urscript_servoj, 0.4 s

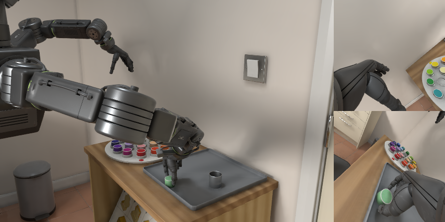R joints 80 74 -105 103 117 -44 -65, 435 -284 32, 0 0 -100, 25 97 0, 28, tips 12 11 104, 13 67 105, 6 37 62, -8 34 55, -18 32 50. L joints 129 54 -116 111 82 -67 59, 536 215 304, 0 0 -100, -100 0 0, 81, tips 13 10 103, 18 -89 104, 3 -90 105, -11 -90 102, -24 -88 86. Torso joints 739. Base. Camera -52 -960 481, 55 79 -27, 82 -58 -1
servoj([1.3914, 1.2831, -1.8382, 1.8046, 2.0415, -0.7620, -1.1299]) # right
rq_move(168) # right
set_thumb([0.012, 0.011, 0.104]) # right
set_index([0.013, 0.067, 0.105]) # right
set_middle([0.006, 0.037, 0.062]) # right
set_ring([-0.008, 0.034, 0.055]) # right
set_little([-0.018, 0.032, 0.050]) # right
servoj([2.2516, 0.9356, -2.0205, 1.9411, 1.4302, -1.1715, 1.0291]) # left
rq_move(0) # left
set_thumb([0.013, 0.010, 0.103]) # left
set_index([0.018, -0.089, 0.104]) # left
set_middle([0.003, -0.090, 0.105]) # left
set_ring([-0.011, -0.090, 0.102]) # left
set_little([-0.024, -0.088, 0.086]) # left
set_torso([0.739])
set_base([0.000, 0.000, 0.0000])

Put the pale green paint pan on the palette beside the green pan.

servoj([1.3835, 1.2791, -1.8388, 1.7990, 2.0426, -0.7545, -1.1365]) # right
rq_move(188) # right
set_thumb([0.012, 0.016, 0.104]) # right
set_index([0.013, 0.062, 0.105]) # right
set_little([-0.018, 0.032, 0.049]) # right
set_base([0.000, 0.000, -0.0001])
